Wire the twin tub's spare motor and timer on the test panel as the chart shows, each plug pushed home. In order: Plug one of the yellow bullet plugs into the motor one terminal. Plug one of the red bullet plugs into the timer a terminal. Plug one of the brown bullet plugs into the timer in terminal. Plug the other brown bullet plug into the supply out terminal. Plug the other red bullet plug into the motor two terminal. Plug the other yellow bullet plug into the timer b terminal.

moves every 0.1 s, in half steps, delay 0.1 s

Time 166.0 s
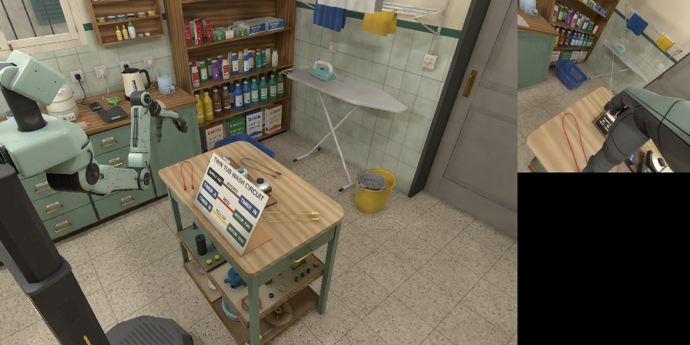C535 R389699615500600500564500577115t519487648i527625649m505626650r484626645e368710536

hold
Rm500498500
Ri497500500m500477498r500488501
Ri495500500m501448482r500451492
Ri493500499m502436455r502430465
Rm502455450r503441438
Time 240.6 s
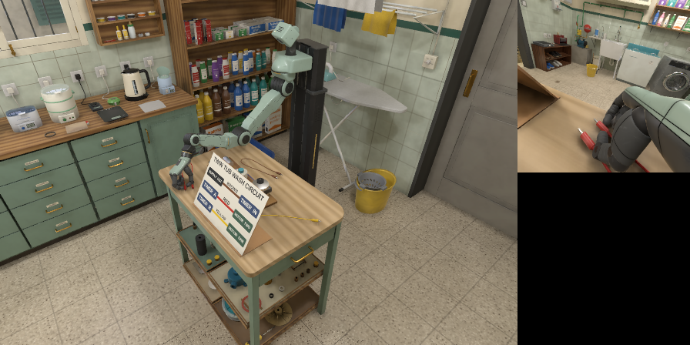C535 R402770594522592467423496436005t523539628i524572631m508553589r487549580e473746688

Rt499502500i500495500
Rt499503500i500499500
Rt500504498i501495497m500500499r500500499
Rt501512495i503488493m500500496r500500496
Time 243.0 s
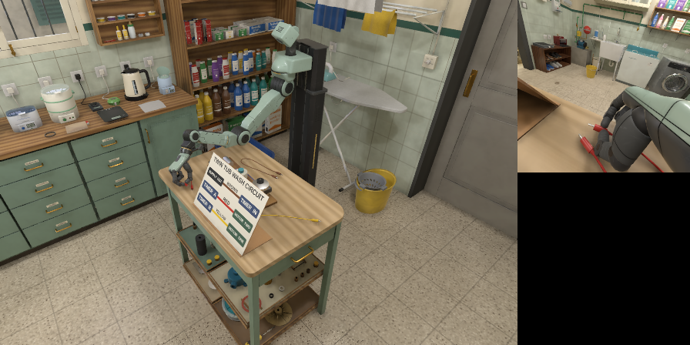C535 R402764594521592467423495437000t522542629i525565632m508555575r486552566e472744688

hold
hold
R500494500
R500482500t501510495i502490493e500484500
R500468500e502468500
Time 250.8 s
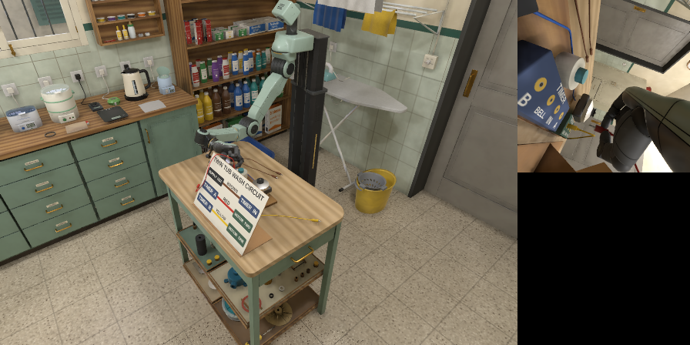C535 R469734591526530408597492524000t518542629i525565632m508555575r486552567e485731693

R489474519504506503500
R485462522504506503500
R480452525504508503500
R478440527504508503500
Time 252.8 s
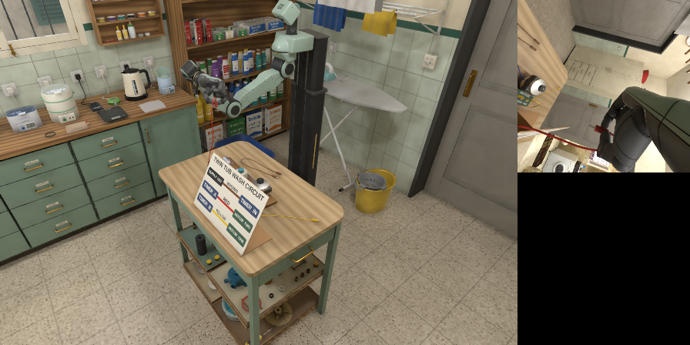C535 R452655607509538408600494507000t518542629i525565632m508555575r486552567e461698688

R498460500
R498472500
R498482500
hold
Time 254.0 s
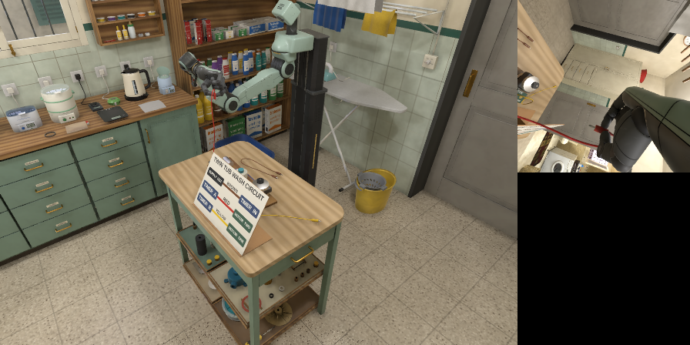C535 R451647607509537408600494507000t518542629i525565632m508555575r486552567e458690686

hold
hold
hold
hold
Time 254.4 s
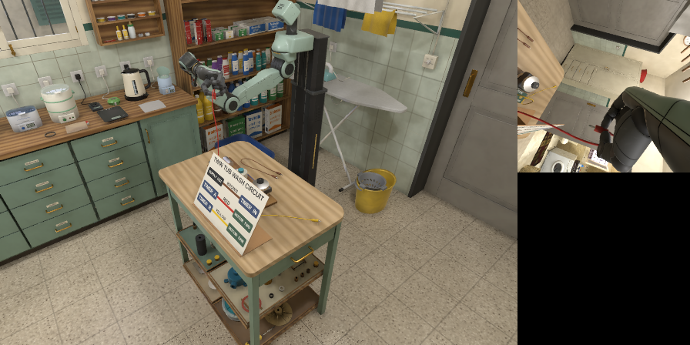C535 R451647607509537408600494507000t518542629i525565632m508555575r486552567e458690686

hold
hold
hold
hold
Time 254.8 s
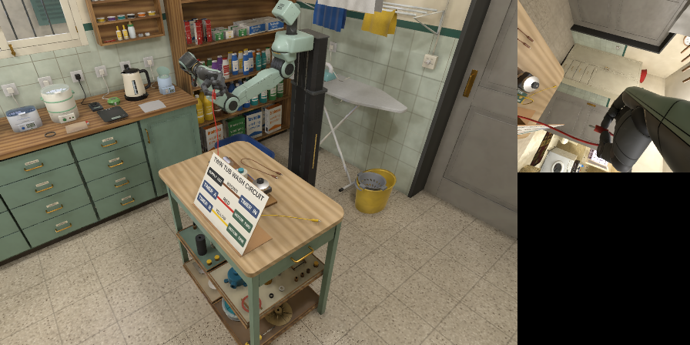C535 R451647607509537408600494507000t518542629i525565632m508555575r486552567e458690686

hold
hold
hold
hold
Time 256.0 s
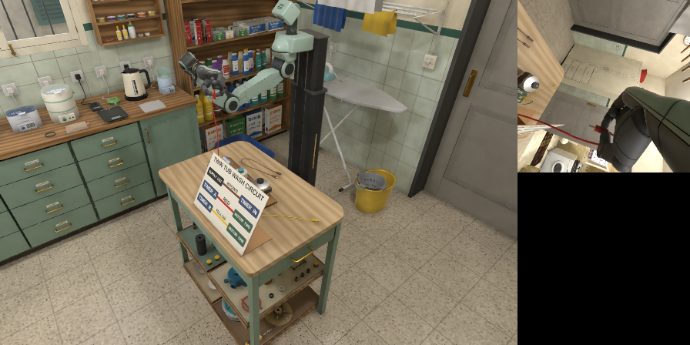C535 R451647607509537408600494507000t518542629i525565632m508555575r486552567e458690686

hold
hold
hold
hold
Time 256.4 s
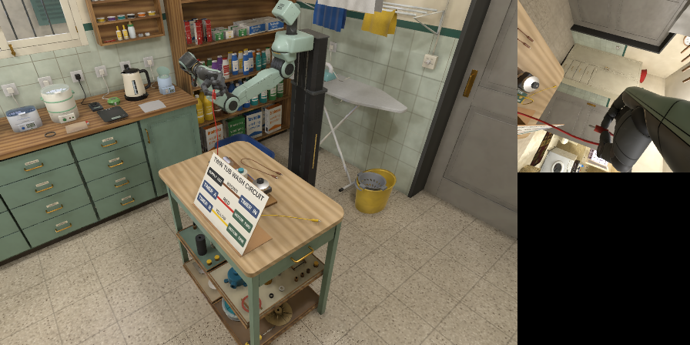C535 R451647607509537408600494507000t518542629i525565632m508555575r486552567e458690686

hold
hold
hold
hold
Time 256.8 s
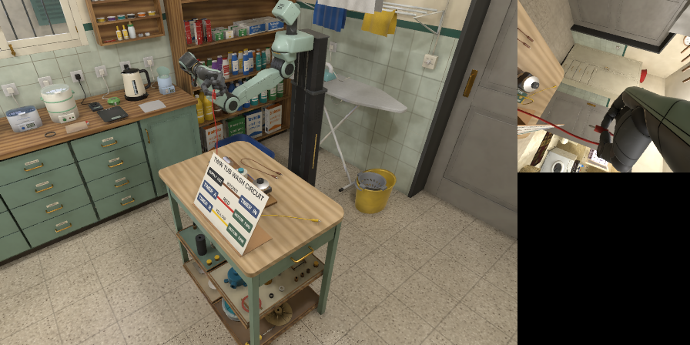C535 R451647607509537408600494507000t518542629i525565632m508555575r486552567e458690686

hold
hold
hold
hold
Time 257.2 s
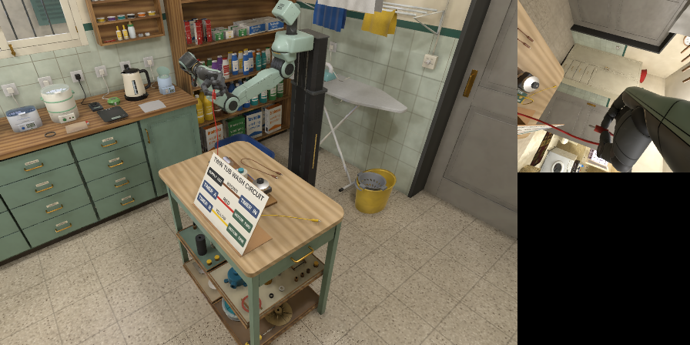C535 R451647607509537408600494507000t518542629i525565632m508555575r486552567e458690686

hold
hold
hold
hold
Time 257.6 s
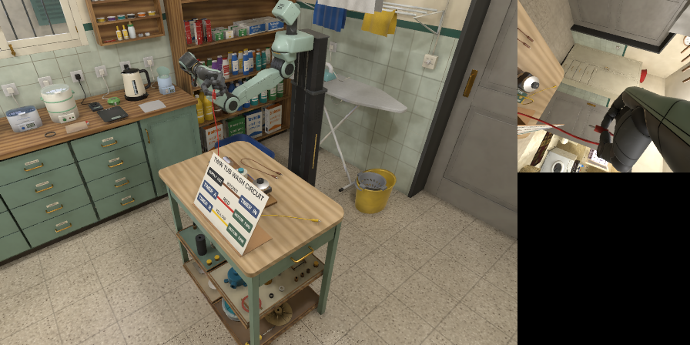C535 R451647607509537408600494507000t518542629i525565632m508555575r486552567e458690686

hold
hold
hold
hold
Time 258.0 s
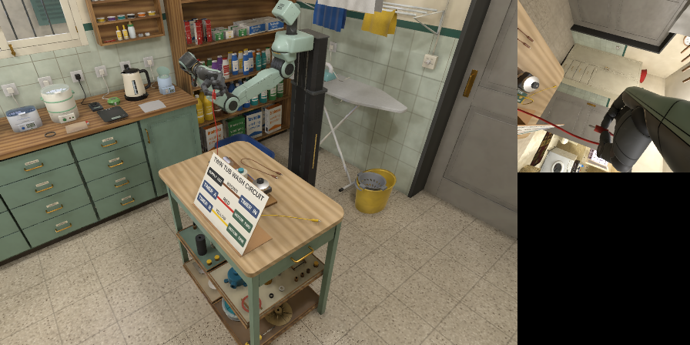C535 R451647607509537408600494507000t518542629i525565632m508555575r486552567e458690686

hold
hold
hold
hold
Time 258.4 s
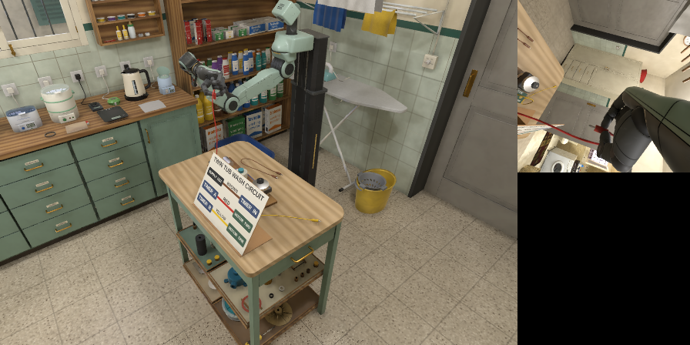C535 R451647607509537408600494507000t518542629i525565632m508555575r486552567e458690686

hold
hold
hold
hold
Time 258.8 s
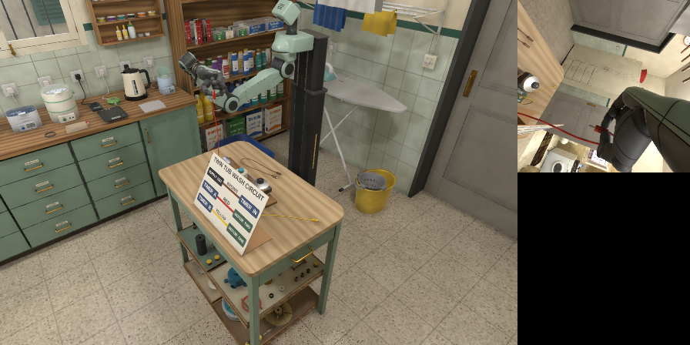C535 R451647607509537408600494507000t518542629i525565632m508555575r486552567e458690686

hold
hold
hold
hold
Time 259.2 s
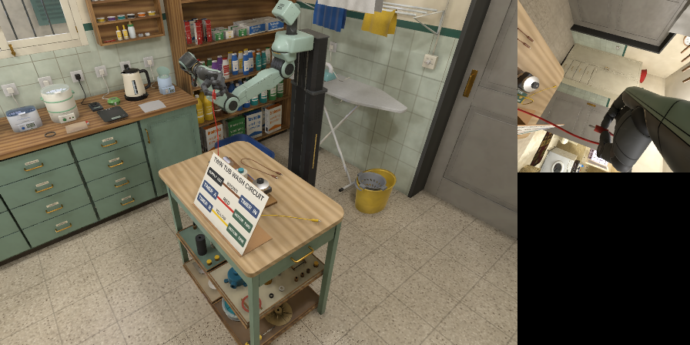C535 R451647607509537408600494507000t518542629i525565632m508555575r486552567e458690686

hold
hold
hold
hold
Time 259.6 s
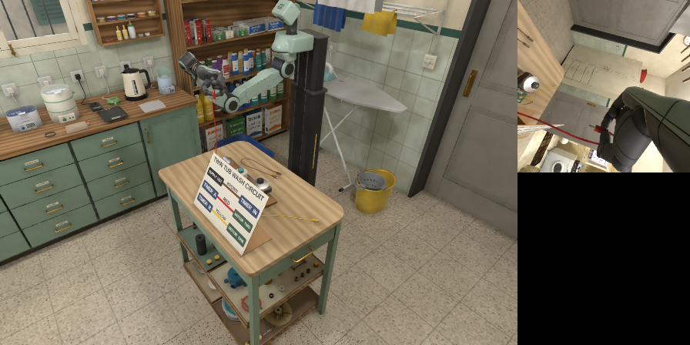C535 R451647607509537408600494507000t518542629i525565632m508555575r486552567e458690686

hold
hold
hold
hold
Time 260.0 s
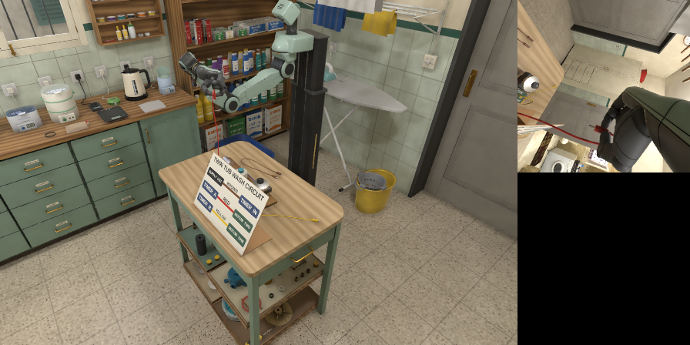C535 R451647607509537408600494507000t518542629i525565632m508555575r486552567e458690686

R500496500
R500492500
R502488500
R502484500
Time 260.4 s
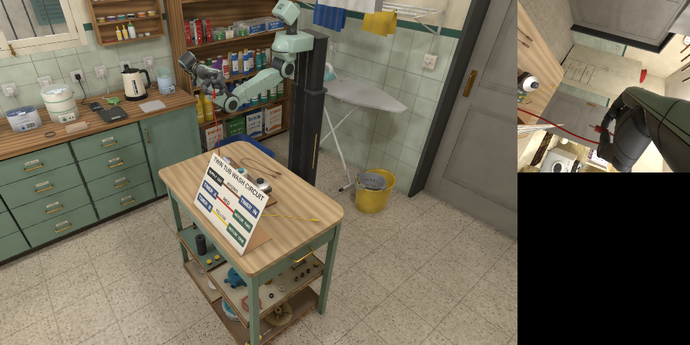C535 R451646607509537408600494507000t518542629i525565632m508555575r486552567e458690686

R500480500
R500476500
R504474501
R508472499
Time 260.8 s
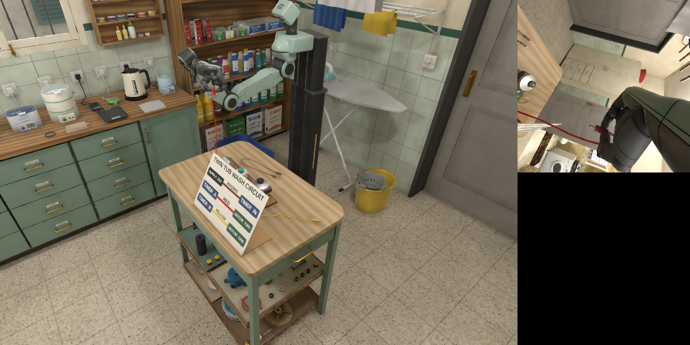C535 R451641607509537408600494507000t518542629i525565632m508555575r486552567e457686685

R516470498
R525470498
R535472497
R543472496
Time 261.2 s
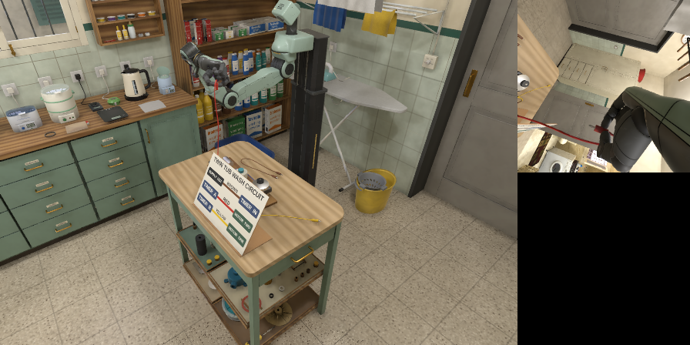C535 R456635606509538408600494507000t518542629i525565632m508555575r486552567e457682683

R551474496
R559478497500498500500
R569484496
R577488497
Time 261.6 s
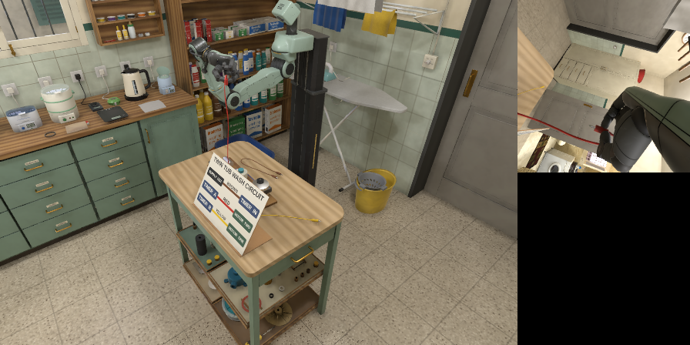C535 R468629605509538408600494507000t518542629i525565632m508555575r486552567e461681679

R585494499
R593498498
R600504497t503510496i503488491r500500501
R604510495
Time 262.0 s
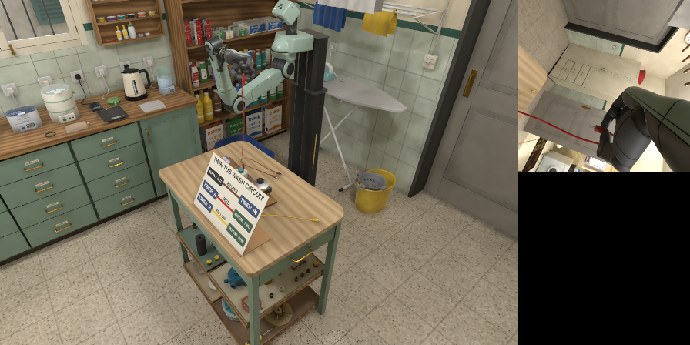C535 R488629604509538408600494507000t518542629i525565632m508555575r486552567e468685672

R604514493
R601518489t502509497i502489493
R599520486
R597522484t503511496i503487491
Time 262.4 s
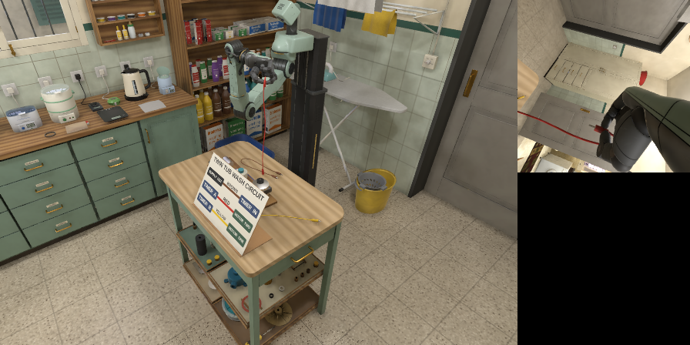C535 R511632601509538408600494507000t518542629i525565632m508555575r486552568e481691664

R594522482t502509497i502489493
R588524479
R580526478t503510496i503488491
R572524478
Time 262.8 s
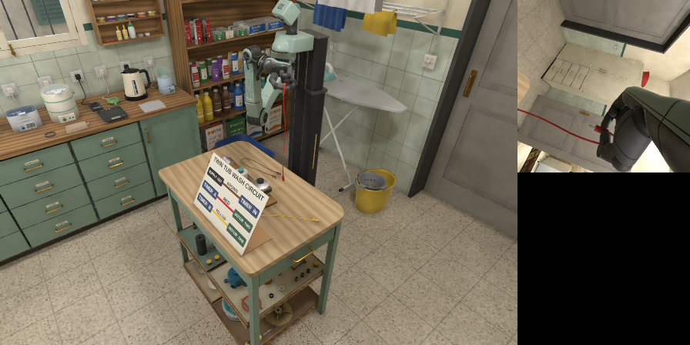C535 R531638596509538408600494508000t518542629i525565632m508555575r486552568e498697656

R564522477t503509496i503489492
R556522478t503511496i503487491
R548520479t502510496i501489492
R539516482t502512495i499489493
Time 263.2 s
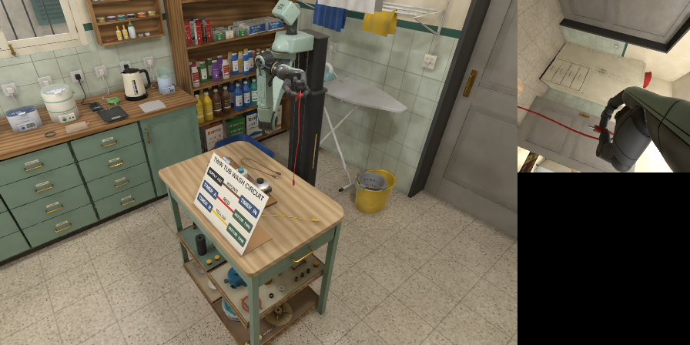C535 R545643591509538408600494508000t518542629i527564631m508555576r486552568e512702654

R531514484t502509496i501490493
R524512487
R518512490
R509514495
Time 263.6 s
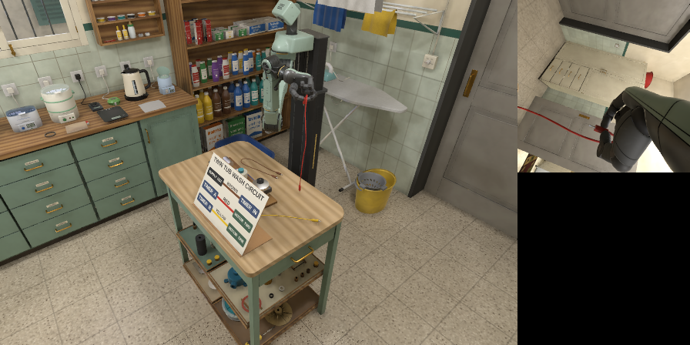C535 R552646587510538408600494508000t518542629i525565631m508555576r486552568e519705653

R498522498
R490528501
R484536502
R477544503
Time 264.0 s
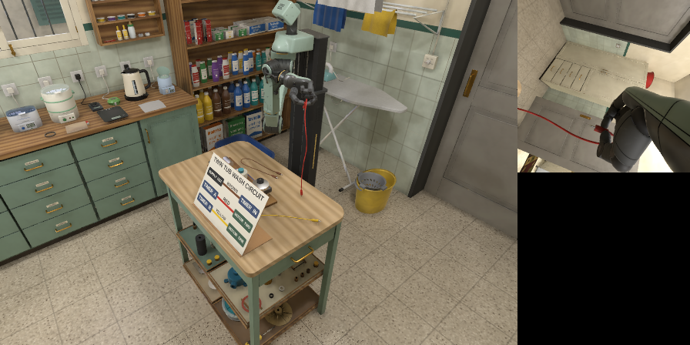C535 R551651587510538408600494508000t518542629i525565631m508555576r486552568e519709655

R469552503
R461560502502498500500
R451564503500496500500
R445566504500496500500
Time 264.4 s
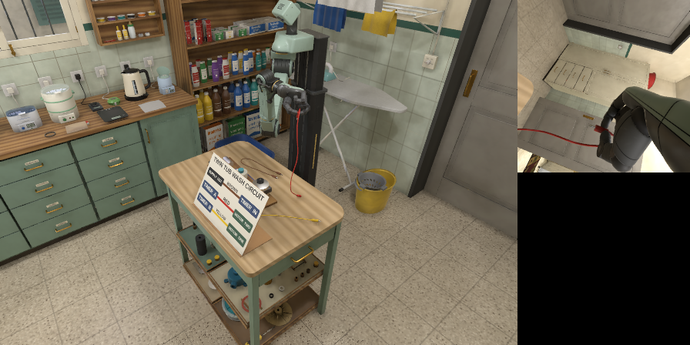C535 R544664587510538408599494509000t518542629i525565631m508555576r486552568e516718662

R436566507502496500500
R430566506500494500500
R424566505500494500500
R422568507502494500500
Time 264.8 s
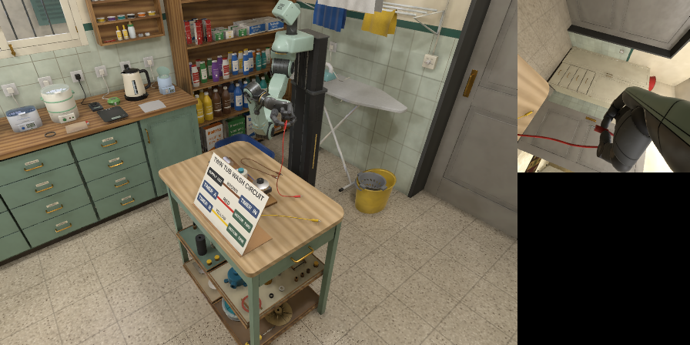C535 R529679589514537408599494513000t518542629i525565631m508555576r486552568e508728673

R422570507502494502500
R424568507500494502500
R424568507500494500500
R422568505502494500500t503508497i502489493
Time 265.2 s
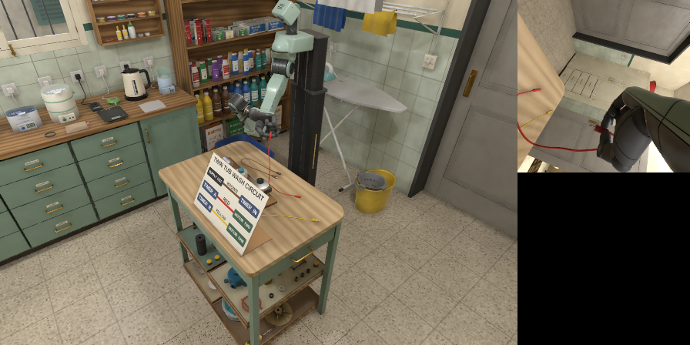C535 R512694591519537409598494518000t518542629i525565631m508555576r486552568e501734683

R422570505502494500500
R424568505500494500500t503510496i502487491
R427570503500494502500t502510496i501488492
R429572500502494502500
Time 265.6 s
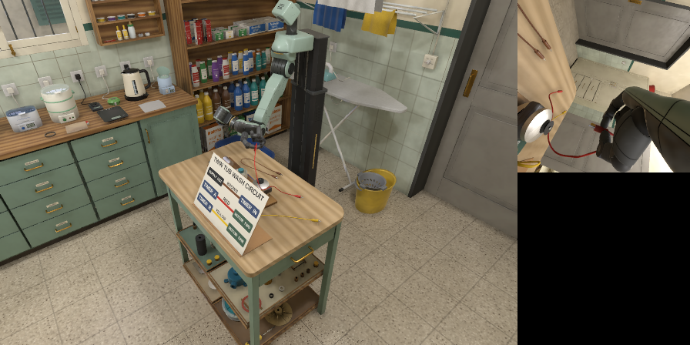C535 R495710592524537410597494524000t519542629i527565631m508555576r486552568e496735689

R430574496502494500500t502513494
R432574494502494500500t504515493i495493495
R438568495502494502500t505516492i495492494
R446560494502494502500t506517491i496488491
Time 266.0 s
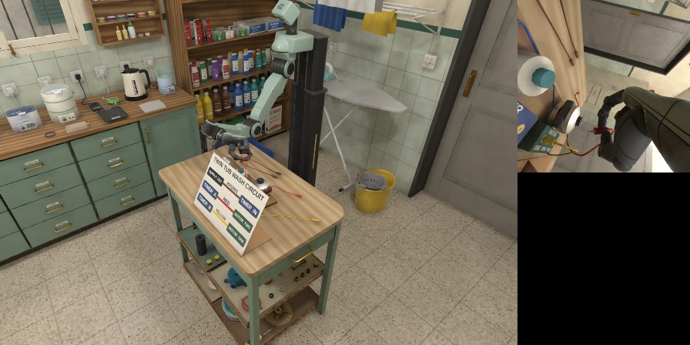C535 R480727592529537412595494529000t516544629i531563631m508555576r486552568e489733690

R458550494502496502500t507517491i498484489
R466540495502498502500
R476528496i502481486
R486516498502500500500
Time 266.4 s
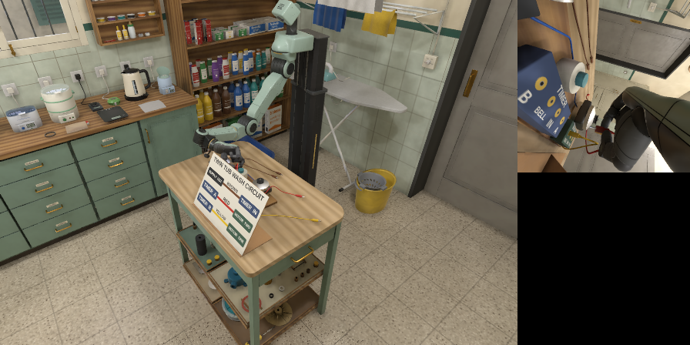C535 R471737591533537413594494533000t516544629i525565632m508555576r486552568e484727689

R494508499t507515492i504482486
R498502500500500502500t507511495i503485490m500500499r500500499
Rt506507497i502489492
hold
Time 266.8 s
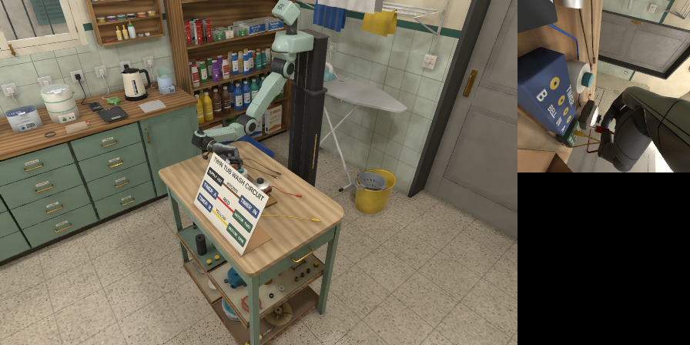C535 R469739590533538413594495533000t517543628i525565632m508555575r486552567e482726688

hold
Rt503509497m500500501
hold
hold
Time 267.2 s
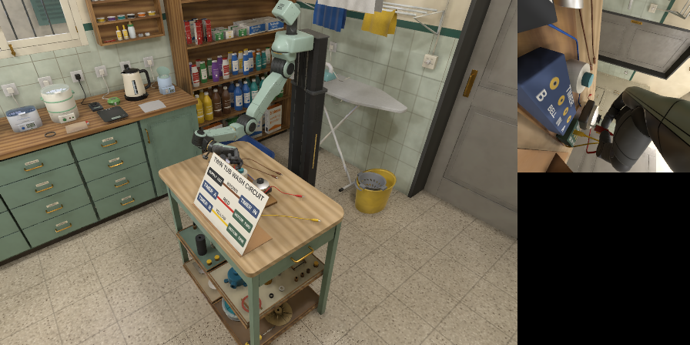C535 R470739590533538413594495533000t519542629i525564631m508555575r486552567e482726688

hold
hold
hold
hold
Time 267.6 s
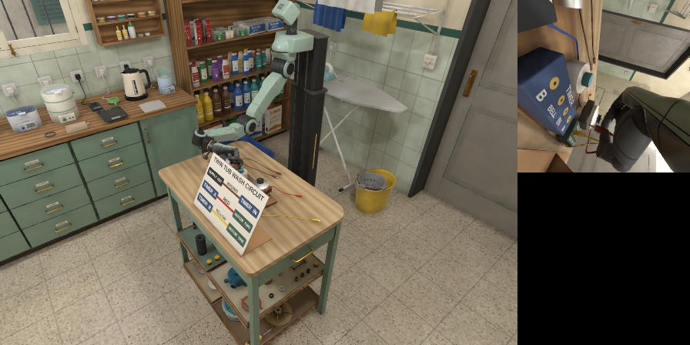C535 R470739590533538413594495533000t518542629i525564631m508555576r486552567e482726688

R500504500
R500510500
R498520498498502498500
R498528498
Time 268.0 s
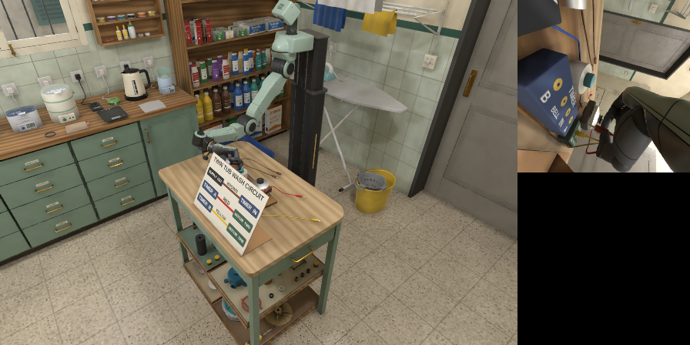C535 R469740590533537413594494533000t518542629i525565632m508555576r486552567e482726688

R498532500498502500500
R500530500498502500500
R500522500
R500512500
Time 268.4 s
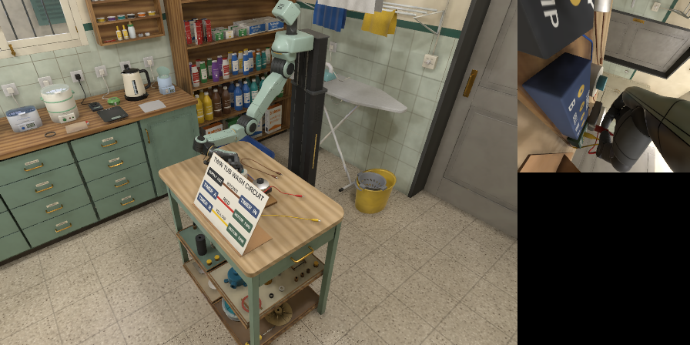C535 R469747590532536412595494532000t519542629i525565632m508555576r486552567e483727689

R500506500
hold
hold
hold
R500502500
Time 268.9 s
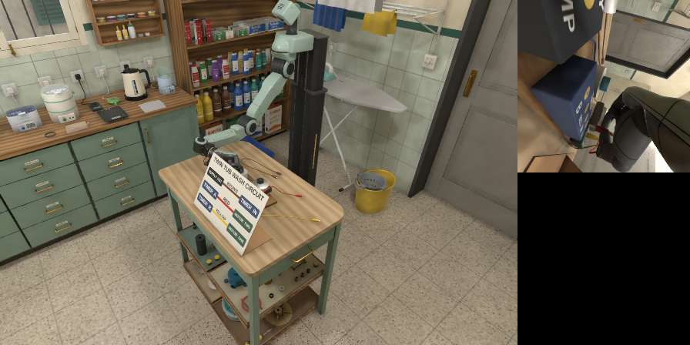C535 R469748590532536412595494532000t518542629i525565632m508555576r486552567e483727689

R498504500
R498506500
R500508500
R500510500
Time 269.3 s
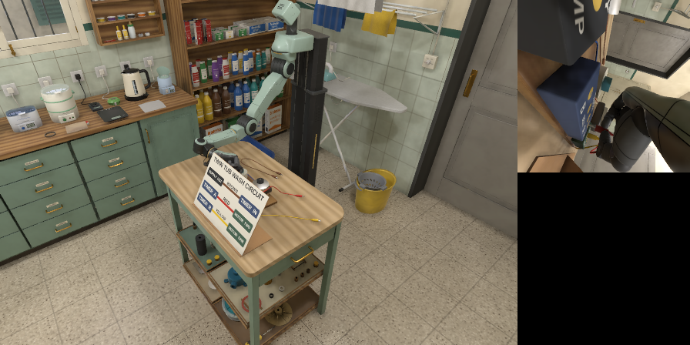C535 R469749590532536412595494532000t518542629i525565632m508555576r486552567e483727689

R500508500
R500508502500502500500t503511496i503487491r500500501
Rt503512495i503485490
Rt504514494i504484488
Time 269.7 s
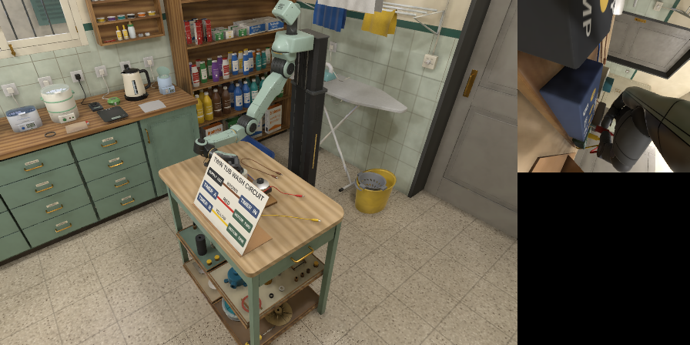C535 R469750590531535412595494531000t517542629i525565632m508555576r486552567e483727689

Rt505516493i504482487
Rt505518492i504481486
Rt505518491i504480484
R500504500
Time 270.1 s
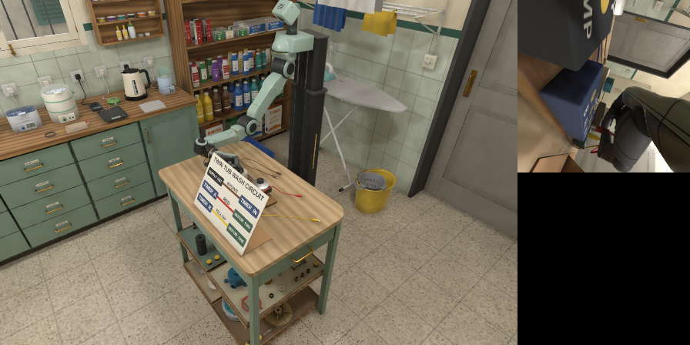C535 R469750590531535412595494531000t517542628i525565632m508555576r486552568e483727689

R500500500
R498494500
R498490500
R500490500t504514494i502484488r500500499
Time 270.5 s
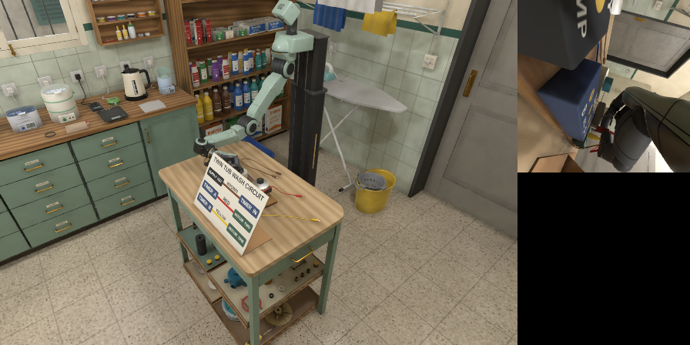C535 R469749590531536412595494531000t517543628i526564631m508555576r486552568e483728689

Rt504510497i502488492m500500499
R500498500t504508497i501490493
hold
hold
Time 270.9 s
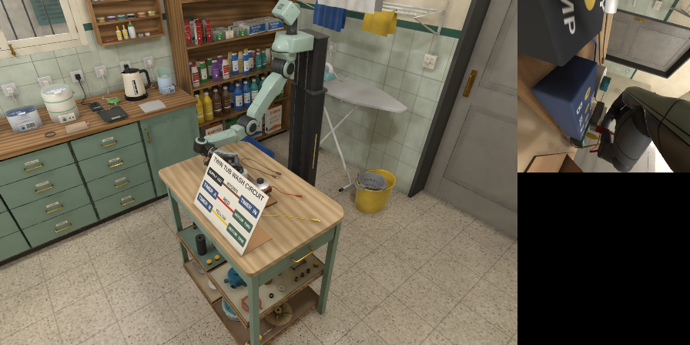C535 R469748590531536412595494531000t517542628i525564631m508555575r486552567e483727689

hold
hold
R502500500
R504502501
R506504501500498500500
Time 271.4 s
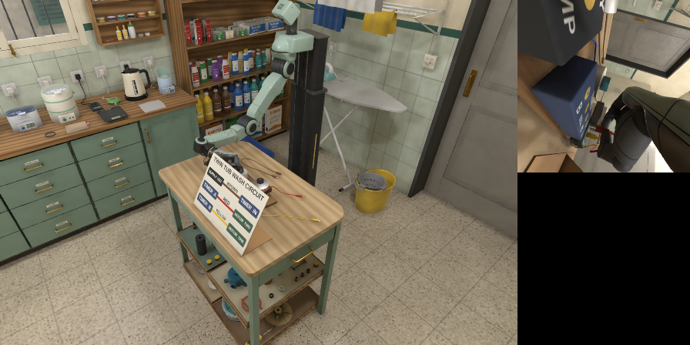C535 R469748590531536412595494531000t517542628i525564631m509555575r486552567e483728689

R506504499
R502506498
R500510500
R500510500
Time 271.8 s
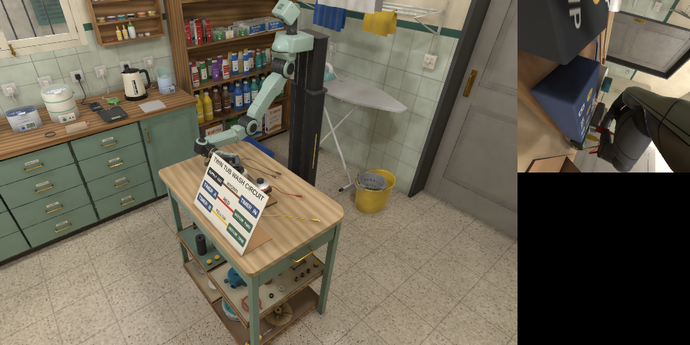C535 R470749590532536412595494532000t517542628i525564631m509555575r486552567e484728689

R500506500
R500504502
Rt504510497i503487491m500499501r500500501
Rt504512495i503485489
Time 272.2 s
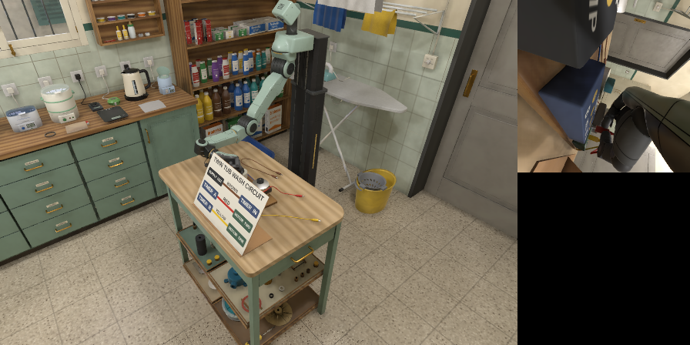C535 R470751590532535412595494532000t517542628i525565631m509555575r486552567e484728689

R500504500t505514494i504484488
Rt505516493i504482487
Rt505517492i504481486
Rt506521490i505478483
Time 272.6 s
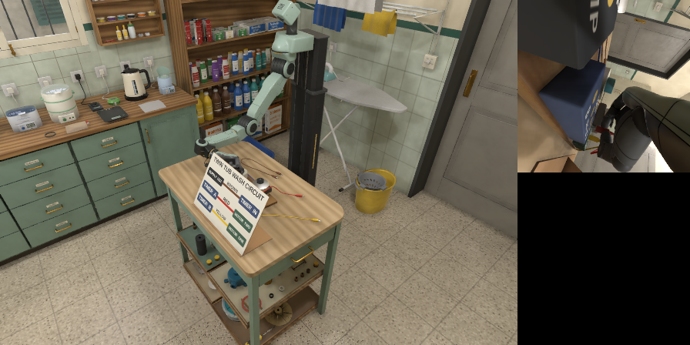C535 R470751590532535412595494532000t517542628i525565631m509554576r486552568e484728689

R500508502t506522489i505477481
R498512502t506523488
R496516501i505476480
R496518499
